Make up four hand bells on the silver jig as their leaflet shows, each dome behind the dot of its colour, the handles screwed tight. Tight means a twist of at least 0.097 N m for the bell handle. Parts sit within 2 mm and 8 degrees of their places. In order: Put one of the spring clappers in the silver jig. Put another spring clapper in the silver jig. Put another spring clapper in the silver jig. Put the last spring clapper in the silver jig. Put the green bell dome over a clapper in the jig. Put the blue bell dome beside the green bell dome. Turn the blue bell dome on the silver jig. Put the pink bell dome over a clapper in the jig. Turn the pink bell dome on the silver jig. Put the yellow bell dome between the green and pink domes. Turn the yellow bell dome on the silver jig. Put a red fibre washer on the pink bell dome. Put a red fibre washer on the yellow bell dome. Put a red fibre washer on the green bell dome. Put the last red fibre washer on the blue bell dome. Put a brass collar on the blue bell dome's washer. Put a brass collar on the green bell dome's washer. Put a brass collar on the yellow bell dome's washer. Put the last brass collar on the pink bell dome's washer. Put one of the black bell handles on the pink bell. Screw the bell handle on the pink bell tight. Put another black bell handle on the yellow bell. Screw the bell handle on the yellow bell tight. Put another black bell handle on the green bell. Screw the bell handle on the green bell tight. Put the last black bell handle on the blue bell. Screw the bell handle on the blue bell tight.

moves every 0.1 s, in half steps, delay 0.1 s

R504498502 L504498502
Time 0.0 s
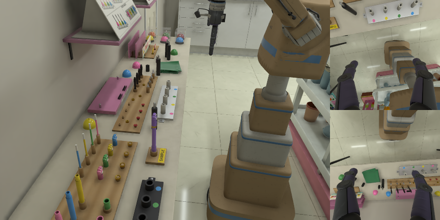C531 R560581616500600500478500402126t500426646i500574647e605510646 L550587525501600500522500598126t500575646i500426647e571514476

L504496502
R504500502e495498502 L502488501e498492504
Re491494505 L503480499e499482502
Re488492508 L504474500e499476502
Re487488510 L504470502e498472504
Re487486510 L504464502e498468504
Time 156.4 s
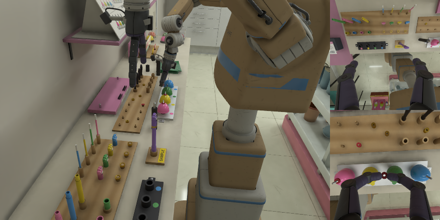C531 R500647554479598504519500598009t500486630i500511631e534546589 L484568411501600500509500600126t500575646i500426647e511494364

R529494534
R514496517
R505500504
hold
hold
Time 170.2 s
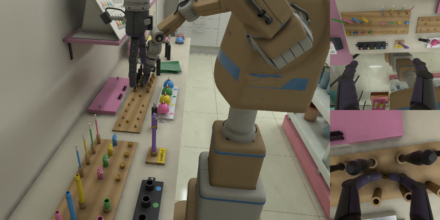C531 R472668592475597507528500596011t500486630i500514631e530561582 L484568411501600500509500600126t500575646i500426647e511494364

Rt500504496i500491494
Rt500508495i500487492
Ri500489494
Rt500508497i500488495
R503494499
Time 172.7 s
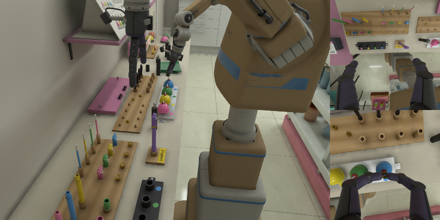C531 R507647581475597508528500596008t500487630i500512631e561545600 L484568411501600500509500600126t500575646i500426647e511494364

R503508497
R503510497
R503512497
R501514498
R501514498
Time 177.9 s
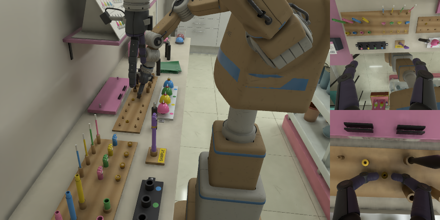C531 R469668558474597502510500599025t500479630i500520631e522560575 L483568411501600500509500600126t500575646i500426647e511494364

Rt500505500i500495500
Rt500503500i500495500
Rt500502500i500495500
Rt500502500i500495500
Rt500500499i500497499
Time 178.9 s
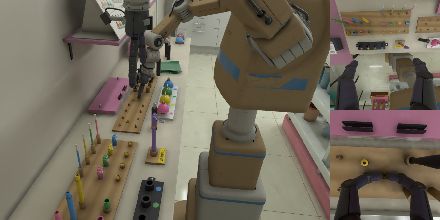C531 R469668558474597502510500599009t500486629i500512630e522560575 L483568411501600500509500600126t500575646i500426647e511494364

hold
hold
R502498501
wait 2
R504486500
R508474501
R522460501
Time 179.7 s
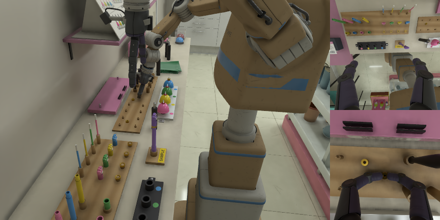C531 R470667559474597502510500599008t500487630i500512631e523560576 L483568411501600500509500600126t500575646i500426647e511494364

R539448500
R556442501
R572442501501500498500
R582452501
R589466502
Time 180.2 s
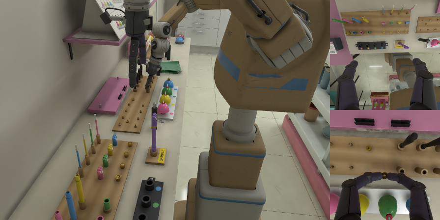C531 R482654559474596503510500599008t500487630i500512631e531551586 L484568411501600500509500600126t500575646i500426647e511494364

R582474503e547482532
R571474503
R555476500
R539482500
R524494500
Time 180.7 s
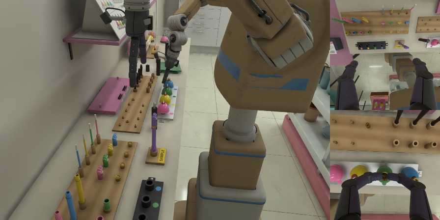C531 R500647560474597503510500599008t500487630i500512631e545546595 L484568411501600500509500600126t500575646i500426647e511494364

R510506498
hold
R503500499
hold
hold
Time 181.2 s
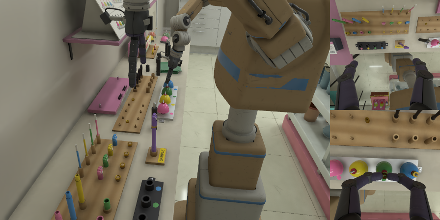C531 R504647560475597503510500599008t500487630i500512631e547546596 L483568411501600500509500600126t500575646i500426647e511494364

R502502496
R502508496
R502510496
R501512498
R503512499
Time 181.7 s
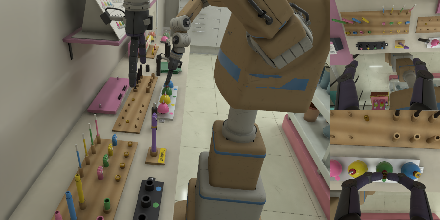C531 R504649560475597503510500599008t500487630i500512631e546547596 L484568411501600500509500600126t500575646i500426647e511494364

R503512499
R501510498
R501508498
hold
hold
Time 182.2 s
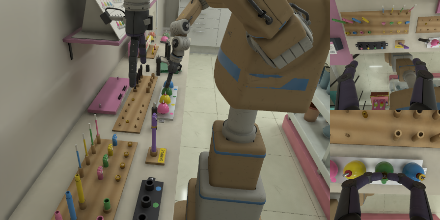C531 R504653560475597503510500599008t500487630i500512631e545549595 L484568411501600500509500600126t500575646i500426647e511494364

hold
Rt500506496i500490494
R503496499t500502499i500496498
Rt500499500i500501500
R501494498t500497500i500503500
R501486498t500496500i500505500
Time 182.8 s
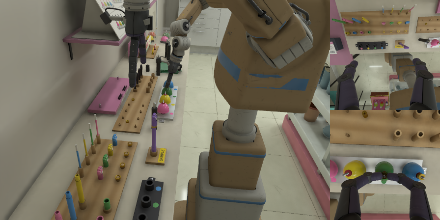C531 R505653560475597503510500599009t500486630i500512631e546549595 L484568411501600500509500600126t500575646i500426647e511494364

R497478497502498501500
R478480490501496503500
R454486484498494504500t500496500i500505500
R429500478500492504500
R414512473500490504500e431504459
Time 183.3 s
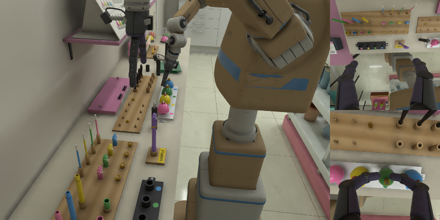C531 R499649559473596502508500600019t500482630i500517631e543548594 L484568411501600500509500600126t500575646i500426647e511494364

R408520470500490504500e430510452
R407522472500490504500
R412522472500490504500
R420520473500490504500
R435518480501492507500
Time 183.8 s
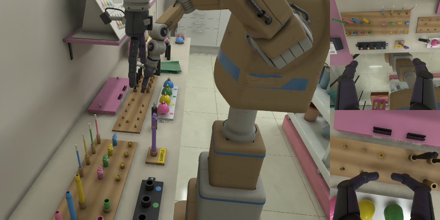C531 R471656551470595499497500600025t500479630i500520631e526552581 L483568411501600500509500600126t500575646i500426647e511494364

R450516485501494507500
R474512491500496504500
R491512496
hold
hold
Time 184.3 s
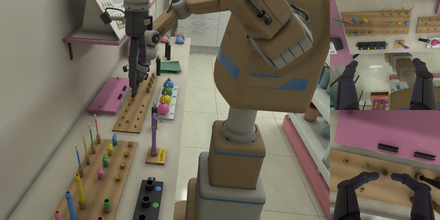C531 R462660548467594498493500600025t500479630i500520631e519557573 L483568411501600500509500600126t500575646i500426647e511494364

hold
R502506501
R502516501501498498500
R503524499
R503526499500500500500
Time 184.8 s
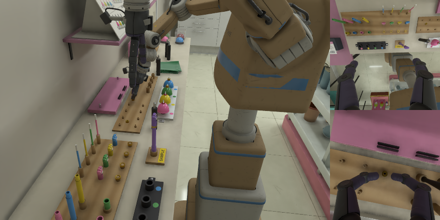C531 R461663548468595498492500600025t500479630i500520631e519558572 L484568411501600500509500600126t500575646i500426647e511494364

R502520501
R503510499t500507500i500495500
R503504499
R503502499i500495500
Rt500503500i500495500
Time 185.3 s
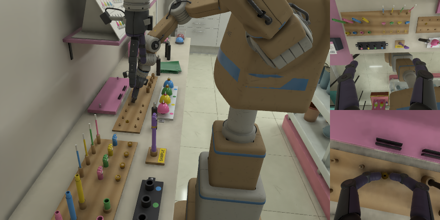C531 R461668548468595498492500600015t500485630i500516631e519562570 L484568411501600500509500600126t500575646i500426647e511494364

Ri500495500
Rt500497500i500499500
Rt500501498i500496497
R502498501t500505496i500491494
Rt500508495i500488493
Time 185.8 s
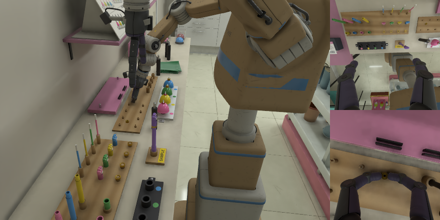C531 R461668548468595498492500600011t500485629i500513630e519562569 L483568411501600500509500600126t500575646i500426647e511494364

Rt500505497i500492496
R503496499t500504499i500494499
R503494499t500503499i500496499
R504486500
R510476498t500504499i500495498
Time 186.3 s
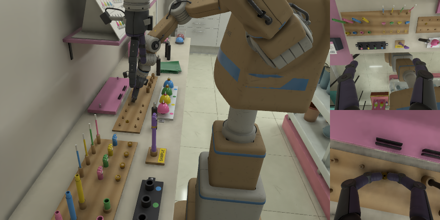C531 R461668548468595498492500600009t500487629i500512630e519562570 L484568411501600500509500600126t500575646i500426647e511494364

R530472491
R552470486
R573462482t500504498i500493497
R588452480t500505497i500491496
R592452479t500506497i500490495
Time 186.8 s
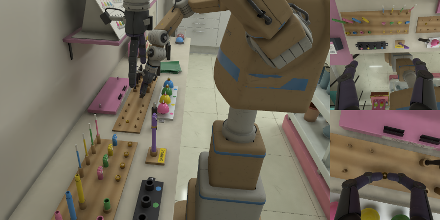C531 R472660546467594498493500600008t500487630i500512630e523556578 L483568411501600500509500600126t500575646i500426647e511494364

R593452478t500507496i500489494
R586454479t500508495i500487492
R576458481t500509495i500486492
R561468485e508486508
R546476490e500486500
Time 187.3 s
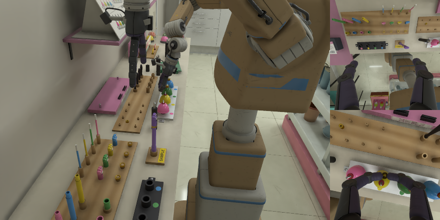C531 R497647540467594498493500600008t500487630i500512631e532550587 L484568411501600500509500600126t500575646i500426647e511494364

R529492493
R513504495t500507495i500488493
Rt500504497i500492496
R503500499i500494496
hold
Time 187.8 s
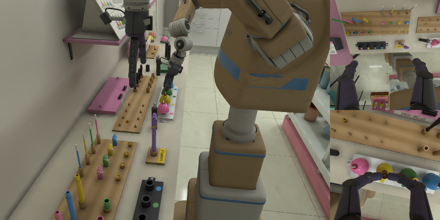C531 R502646539467595498493500600008t500487630i500512631e532549587 L483568411501600500509500600126t500575646i500426647e511494364

hold
R503504499
R503508499
R503512499
R503514499
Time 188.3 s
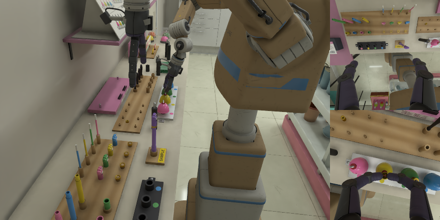C531 R502648539468595498493500600008t500487630i500512631e532550587 L484568411501600500509500600126t500575646i500426647e511494364

R503514499
R503512499
R503510499
R503508499
hold
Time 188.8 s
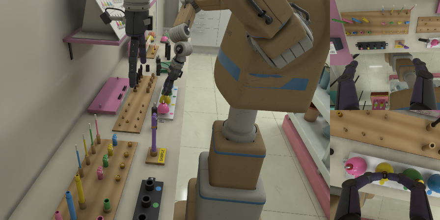C531 R502652539468595498493500600008t500487630i500512631e533553587 L484568411501600500509500600126t500575646i500426647e511494364

Ri500493496
Rt500505498i500491496
Rt500506497i500490495
Rt500505498i500492496
Rt500502499i500497499
Rt500499500i500501500
R501498498t500496500i500503500
R501496498i500504500
R501486498
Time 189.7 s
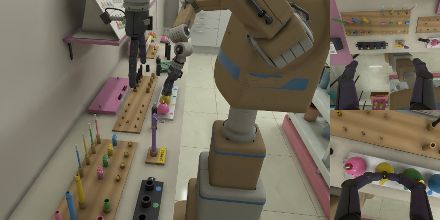C531 R502653539468595498493500600010t500486630i500513630e533554587 L484568411501600500509500600126t500575646i500426647e511494364

R498476495t500496500i500506500
R483478479500502500500t500496500
R463484460500504500500t500496500
R444498443500504500500
R430508430500504500500
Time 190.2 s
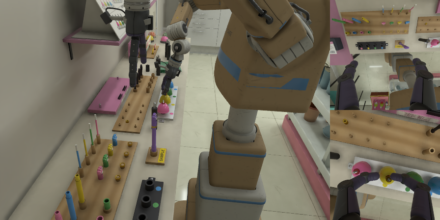C531 R499649536467595498493500600022t500480630i500519630e527552583 L484568411501600500509500600126t500575646i500426647e511494364

R430514426500504500500
R428516425500506500500
R429516427
R428516425499504502500
R434516432501504503500
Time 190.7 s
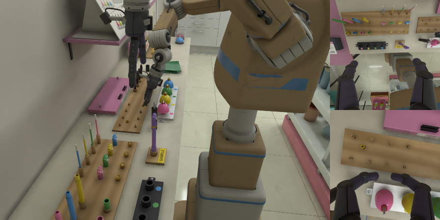C531 R477654515468595499498500600025t500479630i500520630e511556560 L483568411501600500509500600126t500575646i500426647e511494364

R438516438501504503500
R447514446
R460512461499502502500
R478514480
R492512492
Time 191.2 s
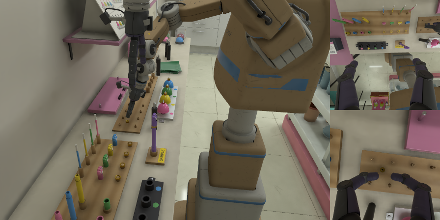C531 R461659499468595501502500600025t500479630i500520630e506561538 L483568410501600500509500600126t500575646i500426647e511494364

hold
R502500501
hold
hold
hold
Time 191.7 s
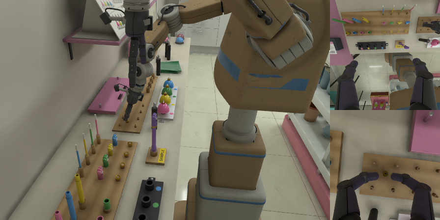C531 R460661497467595500502500600025t500479630i500520630e506563536 L483568410501600500509500600126t500575646i500426647e511494364

hold
R503498503
hold
R503498503
hold
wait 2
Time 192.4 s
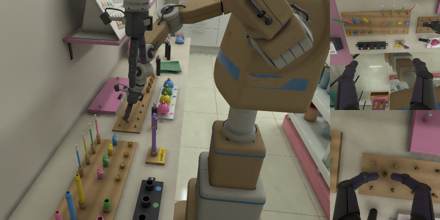C531 R460661498467595501502500600025t500479630i500520630e506563536 L483568410501600500509500600126t500575646i500426647e511494364

R504506502
R505516502
R505522502
R504524502
R502520501
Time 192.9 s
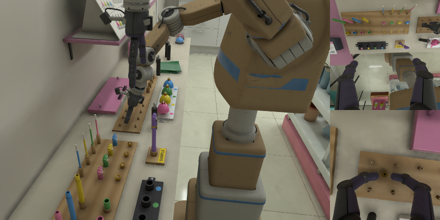C531 R460665498468595501502500600025t500479630i500520630e507565535 L483568410501600500509500600126t500575646i500426647e511494364

R504512502t500506500i500495500
R504504502
Ri500495500
R502498501t500503500i500495500
Ri500495500
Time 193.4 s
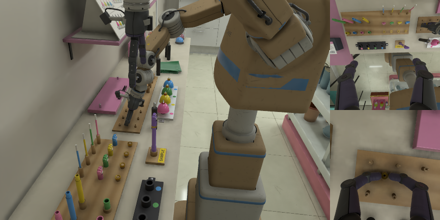C531 R460668498467595501502500600014t500485630i500515630e508567534 L483568410501600500509500600126t500575646i500426647e511494364

Rt500503500i500495500
Rt500500499i500498499
Rt500503498i500493496
Rt500506496i500489493
Rt500507496i500488493
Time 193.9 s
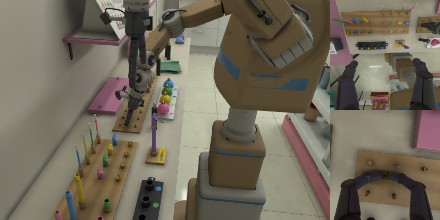C531 R460668498467595500502500600010t500486629i500512630e508567534 L483568410501600500509500600126t500575646i500426647e511494364

Rt500509496i500487493
R504496502
R504486502
R505472502
R518450510
R532434516
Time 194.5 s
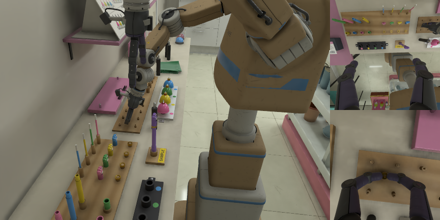C531 R461665498467595500502500600008t500487630i500511630e507566535 L483568410501600500509500600126t500575646i500426647e511494364

R541422520
R547420523
R559426530e501452546
R572442536e506458546
R580466542e513478550
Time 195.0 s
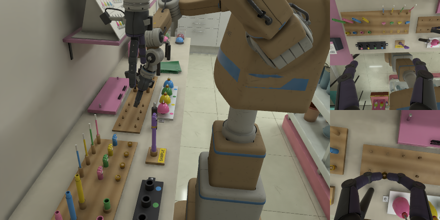C531 R470648503467594500502501600008t500487630i500511630e507553550 L483568411501600500509500600126t500575646i500426647e511494364

R585484544
R584498542
R575506537
R561512529
R548516521
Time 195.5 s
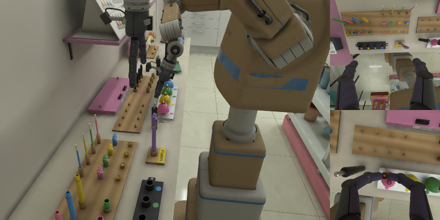C531 R493642515467594500502501600008t500487630i500511630e511552562 L484568411501600500509500600126t500575646i500426647e511494364

R527518512
R511514505
R505506502
hold
R503498499
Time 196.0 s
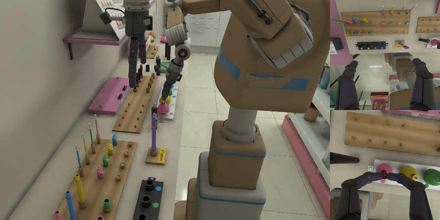C531 R500646518467595500502500600008t500487630i500511630e513555564 L483568411501600500509500600126t500575646i500426647e511494364

hold
hold
R503502499
R503508499
R503512499
R503512499
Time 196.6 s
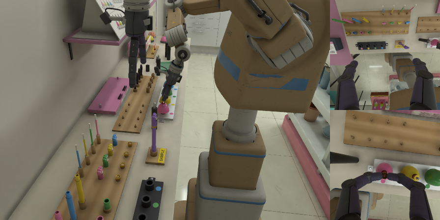C531 R500648518468595500502500600008t500487630i500511630e514556565 L483568411501600500509500600126t500575646i500426647e511494364

R503512499
R503512499
R502512501
R503508499
R503504499
